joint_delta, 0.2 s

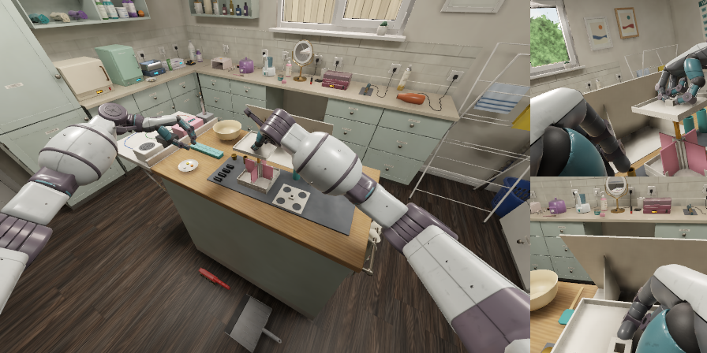R joints 63 23 -52 100 20 -80 96, 805 30 202, 29 48 -83, 87 -50 1, 9, tips 25 36 133, 27 76 136, 9 56 78. L joints 63 45 -36 65 116 -71 -46, 801 312 210, -4 -56 -83, -60 67 -43, 11, tips 22 -43 153, 30 -74 155, 6 -74 155. Torso joints 553. Base. Head 0 43. Camera 132 1 649, 73 0 -68, 0 -100 0

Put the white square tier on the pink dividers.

R495500499500497503501491t501506498i501493497m500501501 L500500500500500500500501t500500500m500500500 B500500500
